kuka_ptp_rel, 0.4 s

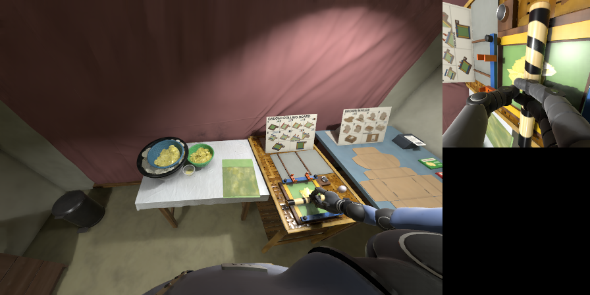R joints 49 95 -115 118 19 -22 -99, 457 -637 88, 66 -1 -75, -75 1 -66, 0, tips 0 -5 175, 15 5 176, -15 4 177. Torso joints 870. Base. Camera 132 -23 933, 69 -10 -72, -16 -99 -1

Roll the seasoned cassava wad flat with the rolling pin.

PTP_REL {A1 -1.63, A2 -2.97, A3 -1.61, A4 -2.58, A5 8.37, A6 0.88, A7 -1.95}
SET_thumb({thumb_x 0.0, thumb_y -21.0, thumb_z 11.4})
SET_index({index_x 0.0, index_y 17.2, index_z 7.6})
SET_middle({middle_x 0.0, middle_y 17.2, middle_z 7.8})
